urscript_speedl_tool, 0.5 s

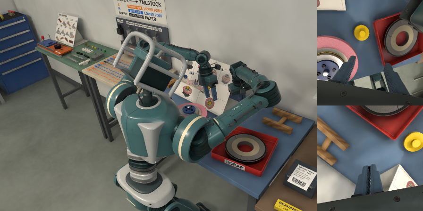R 339 832 1153, 19 98 12, -96 20 -17, 4. L 174 779 1137, 14 96 -23, 40 -27 -88, 60. Base. Camera 1007, -7 57 82, 99 13 0

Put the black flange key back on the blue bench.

speedl(in_tool([0.010, -0.082, 0.083, -0.29, 0.26, 1.31]), a=5) # right
rq_move(254) # right
speedl(in_tool([0.043, -0.016, 0.166, 0.45, -0.09, 0.26]), a=5) # left
rq_move(116) # left
set_base([0.000, 0.000, 0.000])
